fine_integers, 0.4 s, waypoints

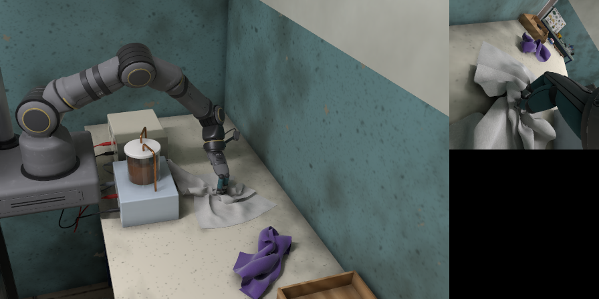R 518 -61 27, 0 1 -100, -8 -100 -1, 0, tips 13 31 105, 19 41 105, 2 40 103. Base. Camera 139 -1168 836, 28 82 -50, 95 -31 4
51813,-6060,2652,-31314,1319,32,0,1303,3131,10496,1859,4130,10529,238,3999,10342,0,0,0

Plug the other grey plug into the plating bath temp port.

53575,-9073,3796,-31381,1339,-4,0,1888,7190,7996,1398,1464,8898,473,3104,9762,-2,1,0
